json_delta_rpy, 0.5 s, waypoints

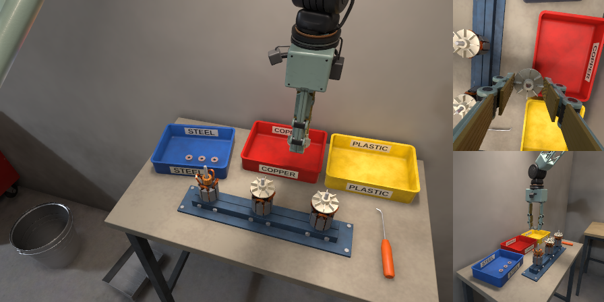R 798 -472 180, -1 2 -100, 95 -31 -2, 54. Base. Camera 212 -343 701, 72 6 -69, 3 -100 -6

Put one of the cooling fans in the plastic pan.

{"arm": {"position": {"x": 43.7, "y": -138.0, "z": -92.3}, "rotation": {"roll": -1.1, "pitch": -0.7, "yaw": 0.0}, "grip": 0.25}, "base": {"forward": 0.0, "left": 0.2, "turn_left": 0.0}}
